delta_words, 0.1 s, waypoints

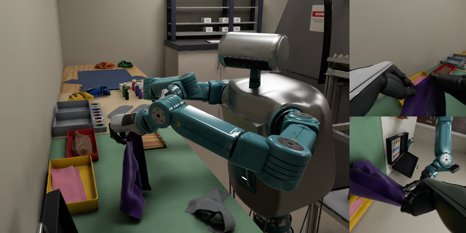R -120 335 981, -90 43 -8, 5 -8 -100, 0, tips 14 39 125, 21 48 125, 4 51 128. L -142 356 910, -12 76 63, 98 18 -3, 0, tips 19 -37 126, 22 -51 126, 4 -47 126. Base. Camera 589, 0 31 95, 100 0 0

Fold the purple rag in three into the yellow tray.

R left 2 up 6 away 8 tipnear 2 tipright 3 open 1t503523490i499487494m500488494 L down 3 near 3 tipnear 1 cw 1t496491497i499507497m500502499 B500500500
